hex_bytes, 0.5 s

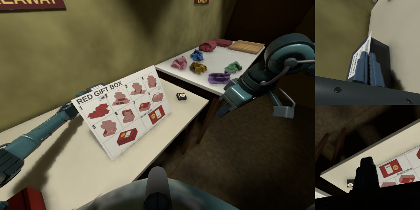R 212 278 268, -17 97 18, -87 -6 -50, 0. L -380 444 596, 28 17 94, 24 94 -24, 3. Base. Head 0 42. Camera 527, 0 67 74, 100 0 0

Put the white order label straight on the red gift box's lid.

800800800800800800FEE85174A7DB800800800FFF800800800800800
